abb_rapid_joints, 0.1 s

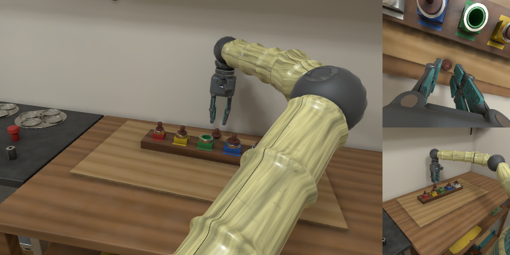R joints 119 32 60 66 -62 -88 29, 921 -279 93, -1 0 -100, 4 100 0, 30. Torso joints 413. Base. Camera 15 -314 461, 90 13 -42, 18 -98 7
MoveAbsJ [118.9,31.7,59.6,65.9,-62.0,-88.4,29.3], vmax, fine, tool0;
g_MoveTo 30.0;
Set_torso [413.1];
Set_base [0.0,0.0,0.0];

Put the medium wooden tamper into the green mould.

MoveAbsJ [118.3,31.7,59.1,66.4,-62.3,-86.9,29.6], vmax, fine, tool0;
Set_base [0.1,0.0,0.0];
